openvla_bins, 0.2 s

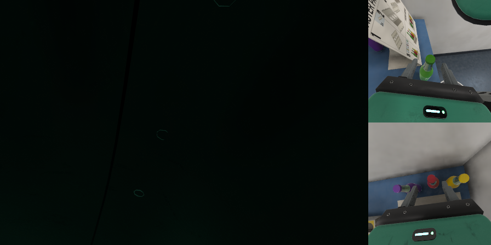R 95 -206 956, -46 62 64, 57 -35 75, 65. L 88 13 594, 62 34 71, 61 37 -70, 64. Base. Camera 1322, 3 -89 -45

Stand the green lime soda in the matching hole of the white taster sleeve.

128 128 128 128 128 128 151 140 135 143 128 128 128 135 128 128 128
